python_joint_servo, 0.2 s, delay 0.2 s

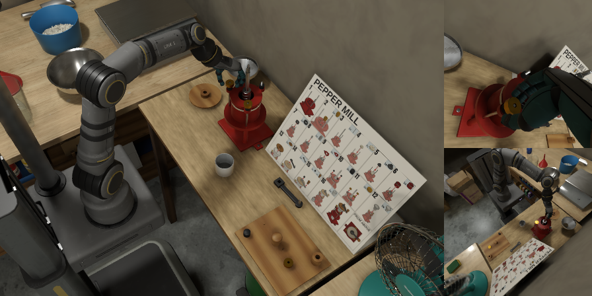R joints -30 14 -10 96 -34 52 70, 525 105 198, 0 0 -100, 85 -52 0, 31, tips 12 17 104, 18 61 105, 3 61 105. Torso joints 572. Base. Camera -2 -683 1183, 31 49 -81, 84 -54 0
arm.servo_j([-0.531, 0.238, -0.171, 1.681, -0.600, 0.902, 1.224])
arm.gripper.move(0.031)
arm.move_thumb(0.012, 0.017, 0.104)
arm.move_index(0.018, 0.061, 0.105)
arm.move_middle(0.003, 0.061, 0.105)
torso.move(0.572)
base.move(0.000, 0.000, 0.000)

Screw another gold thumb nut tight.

arm.servo_j([-0.185, 0.143, -0.008, 1.798, 0.079, 0.567, -0.119])
